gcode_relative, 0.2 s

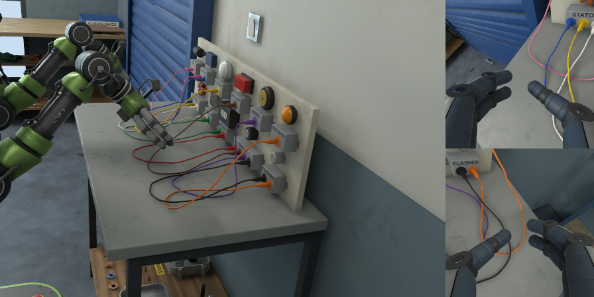R 485 -214 158, 54 -62 -57, -48 -78 40, 20, tips 0 -19 145, 12 17 146, -12 18 147. L 478 377 159, 52 64 -57, 50 -77 -40, 19, tips 0 19 145, 12 -18 147, -12 -18 146. Base. Camera 229 -1190 580, 35 85 -39, 93 -34 9

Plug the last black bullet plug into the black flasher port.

M2
